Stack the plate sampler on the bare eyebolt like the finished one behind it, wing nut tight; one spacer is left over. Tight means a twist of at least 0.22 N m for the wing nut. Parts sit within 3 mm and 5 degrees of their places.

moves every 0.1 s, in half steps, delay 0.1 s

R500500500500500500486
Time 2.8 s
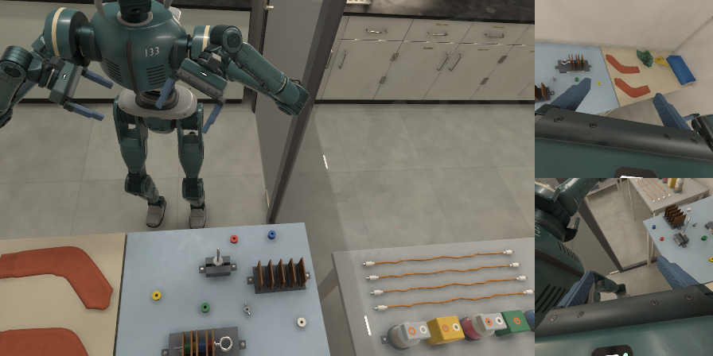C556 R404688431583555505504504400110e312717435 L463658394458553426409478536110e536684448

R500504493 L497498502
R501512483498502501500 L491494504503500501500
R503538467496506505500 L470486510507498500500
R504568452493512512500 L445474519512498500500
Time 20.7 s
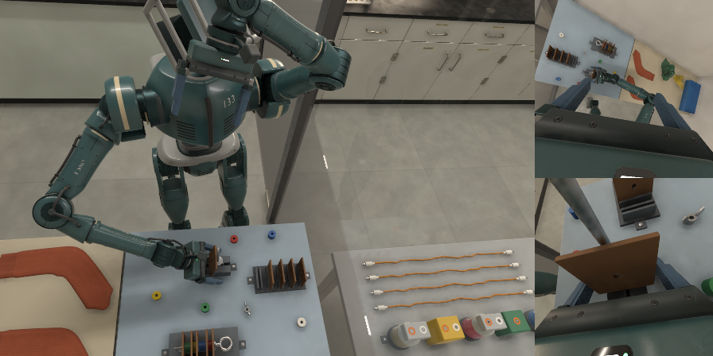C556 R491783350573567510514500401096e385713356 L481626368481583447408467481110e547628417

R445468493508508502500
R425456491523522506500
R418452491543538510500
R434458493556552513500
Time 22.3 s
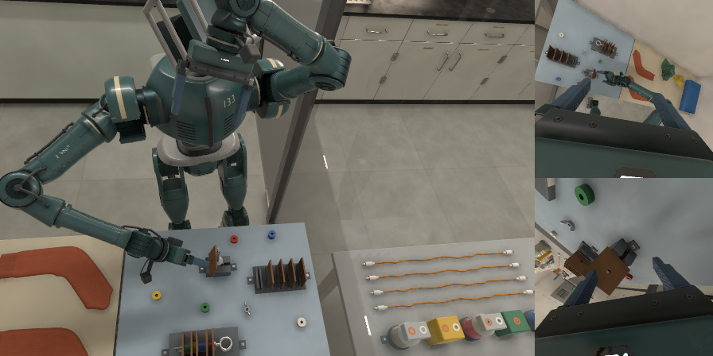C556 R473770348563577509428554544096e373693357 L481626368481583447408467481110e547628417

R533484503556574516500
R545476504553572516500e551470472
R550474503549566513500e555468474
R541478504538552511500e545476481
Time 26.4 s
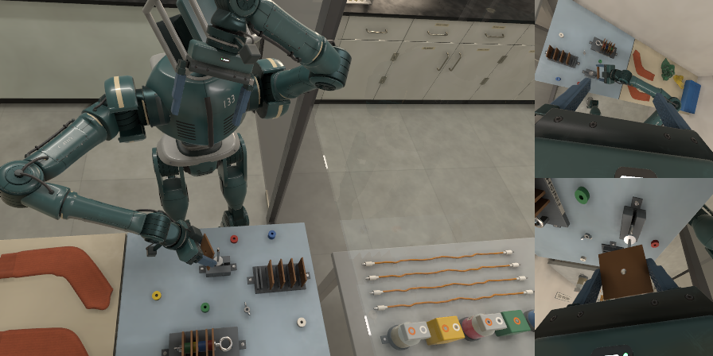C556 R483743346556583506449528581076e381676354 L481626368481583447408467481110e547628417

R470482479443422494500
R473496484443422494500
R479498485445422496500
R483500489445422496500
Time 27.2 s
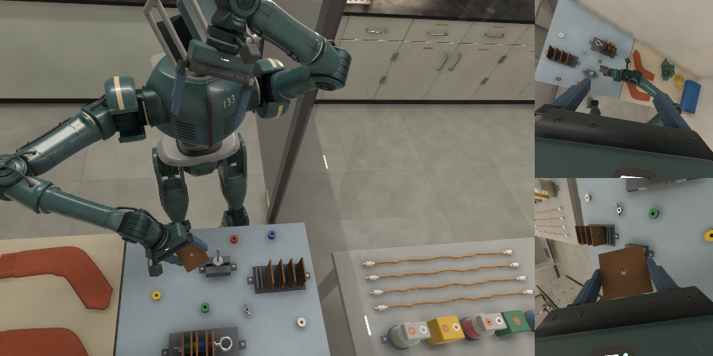C556 R474737340556583503426552457076e371680359 L481626368481583447408467481110e547628417

R507498507444422498500
R509502511444422498500
R511506514446424497500e505498497
R514516522448430498500e508502495
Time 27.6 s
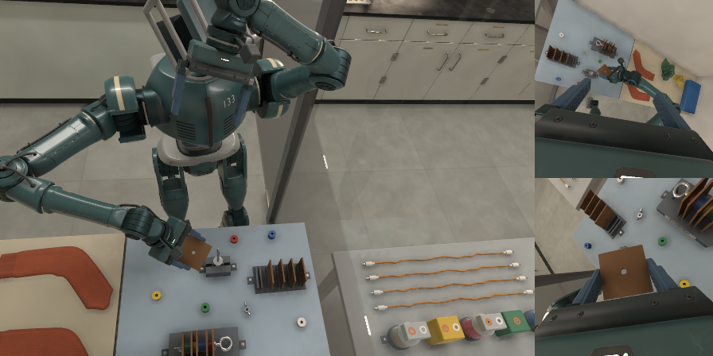C556 R475737342556583501467523408076e372681358 L481626368481583447408467481110e547628417

R513526527457438500500e512508492
R511526524471458500500
R506518517484478498500
R504508509493490500500
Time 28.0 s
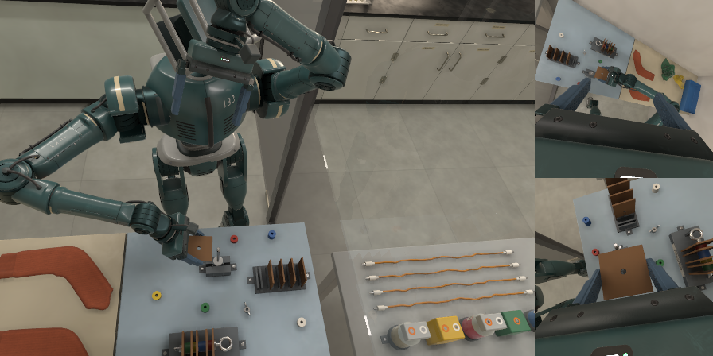C556 R478741347556583500510493401076e374682357 L481626368481583447408467481110e547628417

hold
hold
hold
R510502501
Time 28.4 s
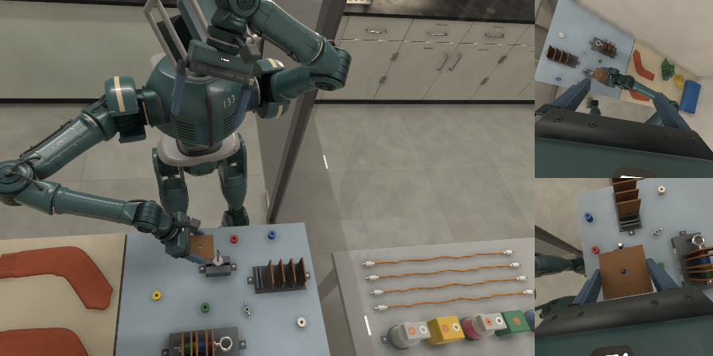C556 R478742348556583500515490402076e374683357 L481626368481583447408467481110e547628417

R523504502
R541506504
R554508506
R551508505
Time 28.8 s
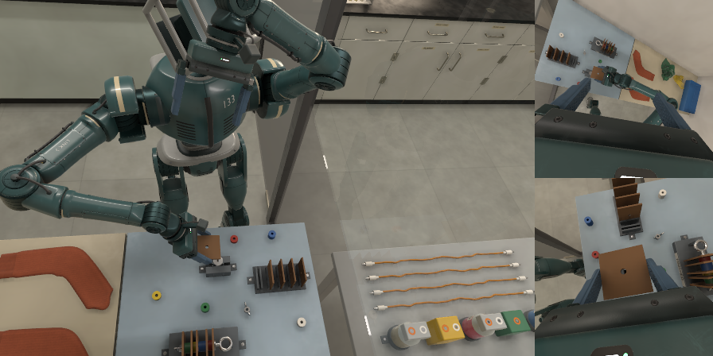C556 R485743348556583500515490402076e379683354 L481626368481583447408467481110e547628417

R537506505
R517506504
R506508501
R500516500
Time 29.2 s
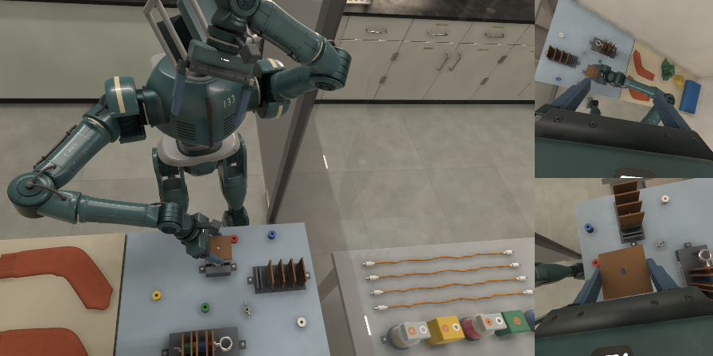C556 R491745349556583500514490402076e387684350 L481626368481583447408467481110e547628417

R501522502
R501532502
R500540500502500499500e503516498
R500548500507500496500e500522500
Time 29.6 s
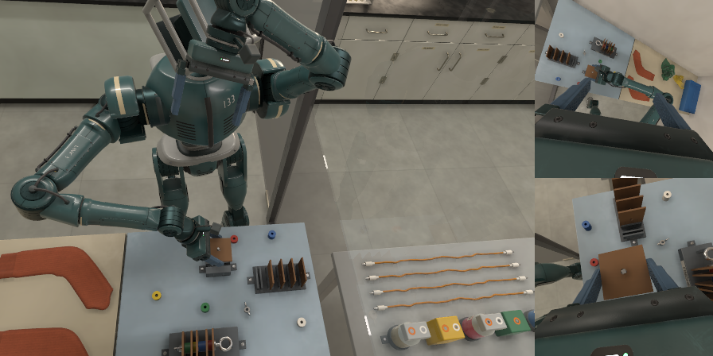C556 R491750349556583500514490402076e388686350 L481626368481583447408467481110e547628417

R500552500507500493500e498526501
R500552500507502493500e497530502
R500550500508500495500
R500548500510500493500
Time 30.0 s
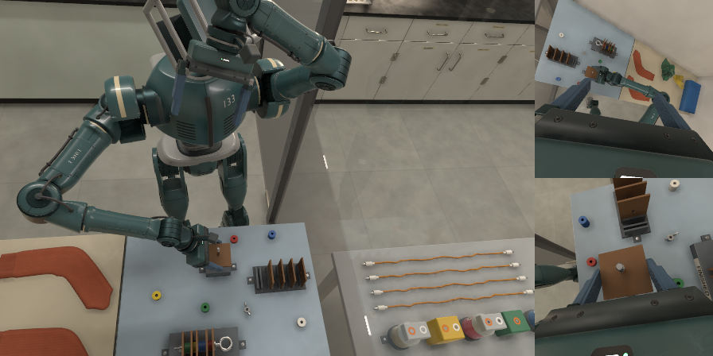C556 R491761349560580504514495401076e388691350 L481626368481583447408467481110e547628417

R500544500507500493500
R499534498506500494500
R499526498
R500514500502500499500
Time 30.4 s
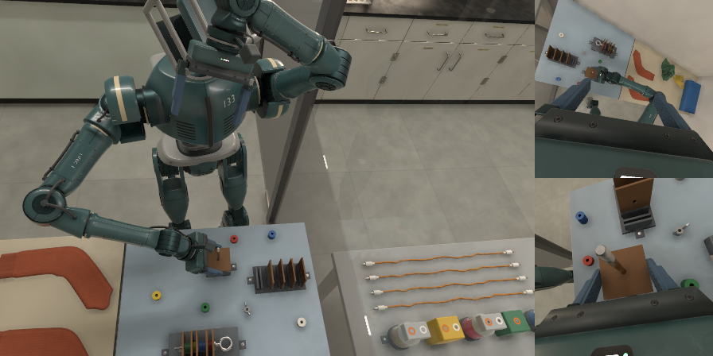C556 R491770349564577509514499401076e388698351 L481626368481583447408467481110e547628417

hold
hold
R500502500500500500517
hold
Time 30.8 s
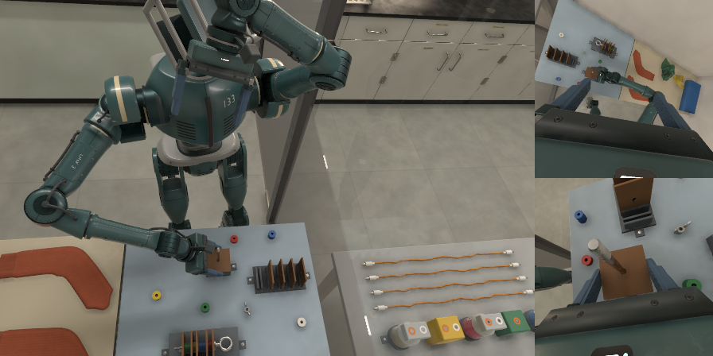C556 R491771349564577509514500401076e388699351 L481626368481583447408467481110e547628417

hold
hold
R500498500
R500492500
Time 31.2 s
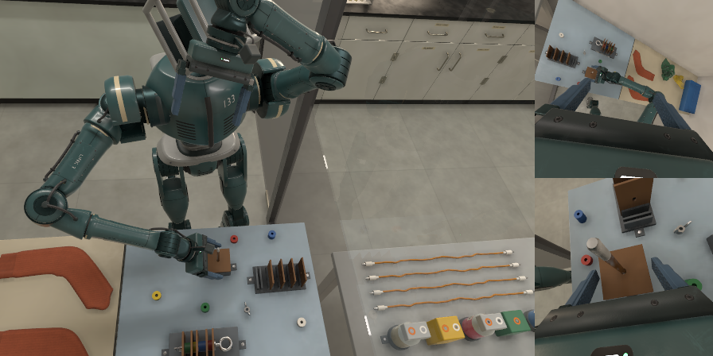C556 R491771349564577509514500401093e388699351 L481626368481583447408467481110e547628417

R500484500
R498470501
R494460502501502502500
R483462504501510504500
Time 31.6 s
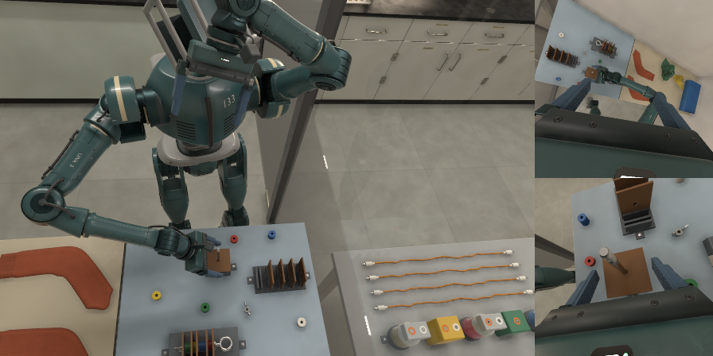C556 R491766349564577509514500401093e387698351 L481626368481583447408467481110e547628417

R474474515499520510500
R474486534501532516500e487498506
R479494549502540518500e494528506
R487502561502546518462e513548501
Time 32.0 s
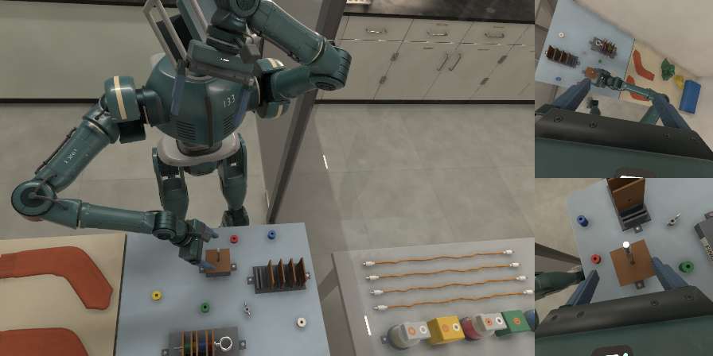C556 R486762355557582498496501400093e383694352 L481626368481583447408467481110e547628417

R504512576502546518500e554554488
R524526585503538515500
R544544574502524511500
R553556549
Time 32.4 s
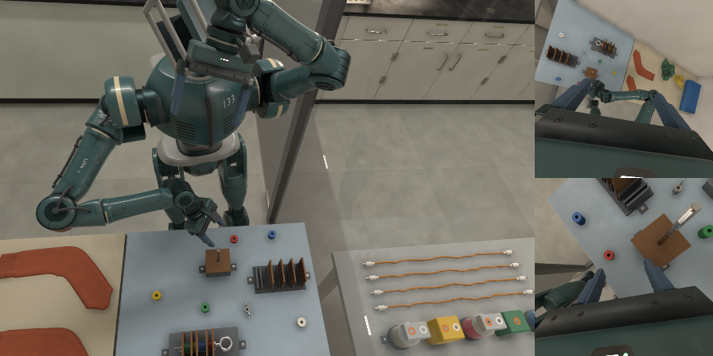C556 R489765371545588484467500405064e393705351 L481626368481583447408467481110e547628417

R554558524
R549548506
R538528499
R524512501
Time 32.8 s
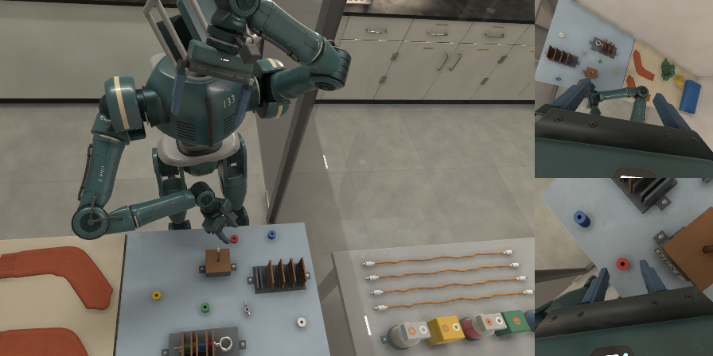C556 R500776375544588484465500406055e408716351 L481626368481583447408467481110e547628417

hold
R502500499
R499500498
hold
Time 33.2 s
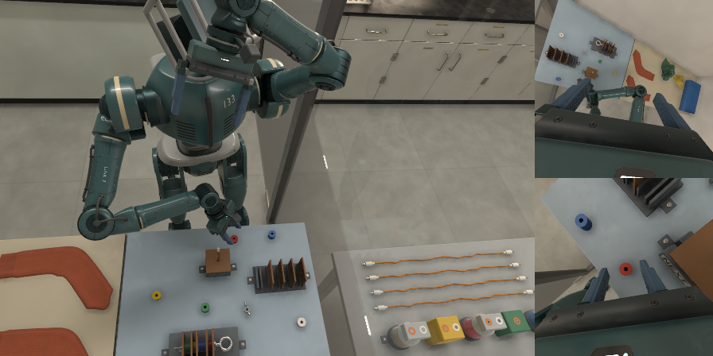C556 R502777375544588484466500406055e411717351 L481626368481583447408467481110e547628417

R500502500500500500490
R503508498
R506520498500500500487e506504501
R508536497e508512505
R506542498500500500497e505518508
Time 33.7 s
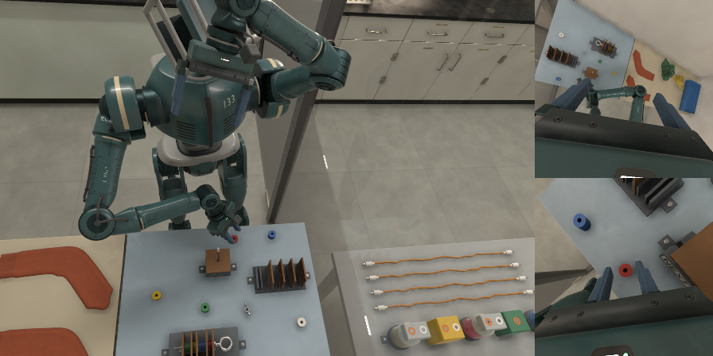C556 R502779375544588484466500406040e412718351 L481626368481583447408467481110e547628417

R504532499e503516508
R503518501e502508503
R500508500
hold
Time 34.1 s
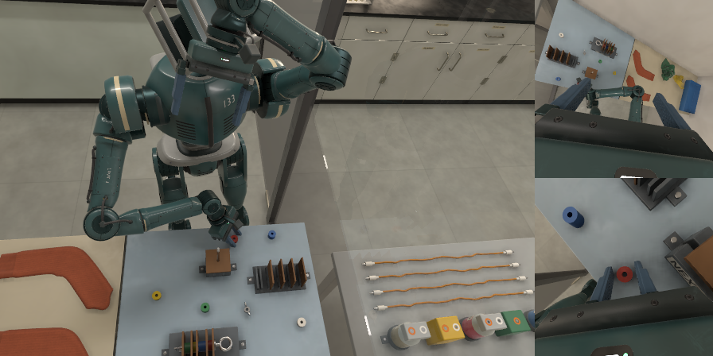C556 R504786375544588484466500406037e413721353 L481626368481583447408467481110e547628417

hold
R500500500500500500463
hold
hold
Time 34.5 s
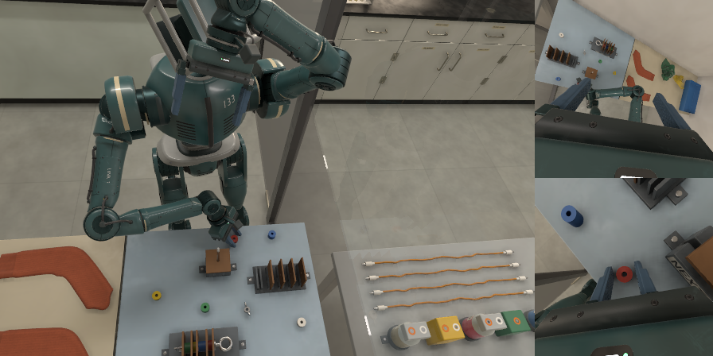C556 R504786375544588484466500406033e413721353 L481626368481583447408467481110e547628417

hold
hold
hold
R500492500
R500478500
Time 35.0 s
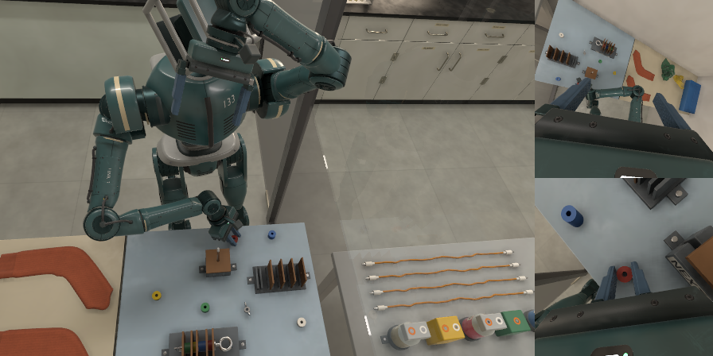C556 R503786375544588484466500406026e413721353 L481626368481583447408467481110e547628417

R492450498500498500500
R481426493500494500500
R463410484498486501500
R446404473498478501500e430414481
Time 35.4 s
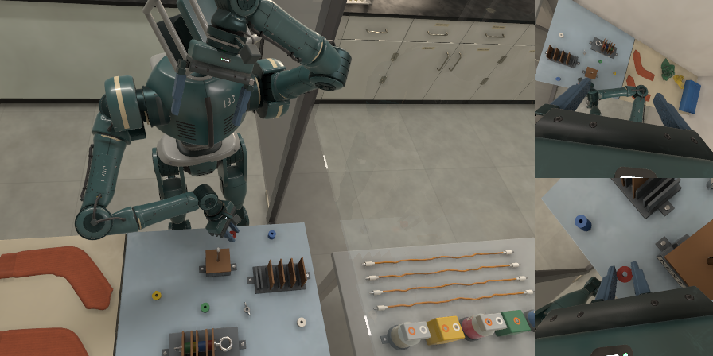C556 R501774374544588485469500405026e410716351 L481626368481583447408467481110e547628417

R436404460497470499500
R434408450497466499500
R443412442496464501500
R457418435496464501500
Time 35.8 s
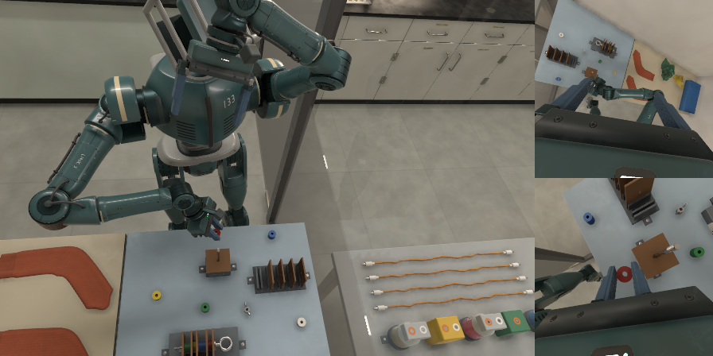C556 R487754365547588493490497401026e392698349 L481626368481583447408467481110e547628417

R483434430497468499500
R502454434498474501500
R512476452498482501500
R513490472
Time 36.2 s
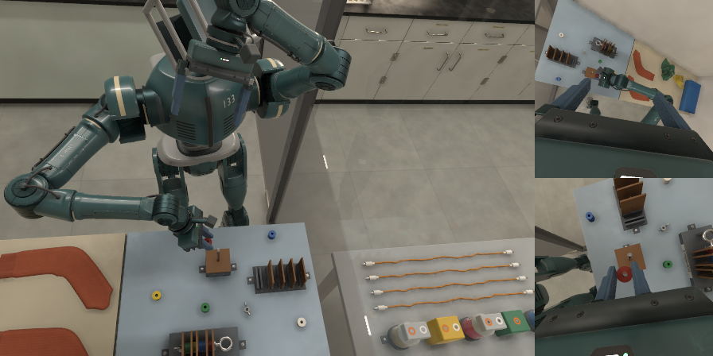C556 R484741351547588501511495401026e383688352 L481626368481583447408467481110e547628417

hold
hold
R500502500
hold
hold
